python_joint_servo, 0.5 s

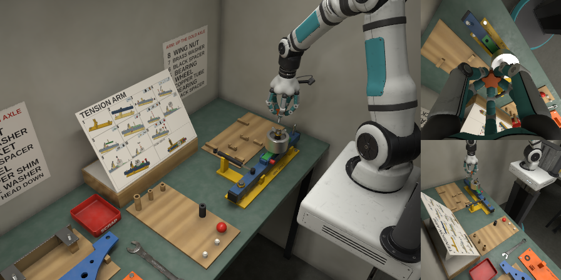R joints 32 21 115 0 44 -116, 465 -247 234, 0 0 -100, 10 100 0, 28, tips 0 -21 146, 21 -7 146, 13 18 146, -13 18 146, -20 -6 146. Torso joints 834. Base. Camera -17 802 953, 49 -62 -61, -78 -63 2
arm.servo_j([0.552, 0.374, 2.001, 0.007, 0.763, -2.029])
arm.gripper.move(0.028)
arm.move_thumb(0.000, -0.021, 0.146)
arm.move_index(0.021, -0.007, 0.146)
arm.move_middle(0.013, 0.018, 0.146)
arm.move_ring(-0.013, 0.018, 0.146)
arm.move_little(-0.020, -0.006, 0.146)
torso.move(0.834)
base.move(0.000, 0.000, 0.000)

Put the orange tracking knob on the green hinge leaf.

arm.servo_j([0.655, 0.534, 1.987, 0.002, 0.614, -2.185])
arm.gripper.move(0.013)
arm.move_thumb(0.000, -0.001, 0.135)
arm.move_index(-0.007, 0.003, 0.128)
arm.move_middle(-0.004, -0.007, 0.127)
arm.move_ring(0.005, -0.005, 0.128)
arm.move_little(0.006, 0.002, 0.128)
